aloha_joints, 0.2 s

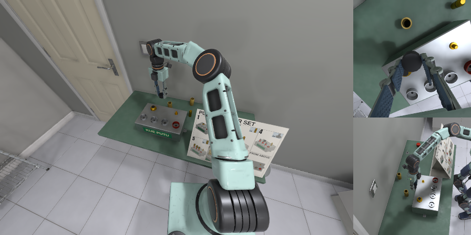R joints -4 57 48 57 -39 80 -109, 615 264 209, 0 -1 -100, -48 -88 0, 40. Torso joints 371. Camera -3 138 704, 65 3 -76, 4 -100 0
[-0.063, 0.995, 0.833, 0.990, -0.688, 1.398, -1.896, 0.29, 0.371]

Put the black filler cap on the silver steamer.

[-0.121, 1.016, 0.843, 1.023, -0.713, 1.361, -1.955, 0.20, 0.371]
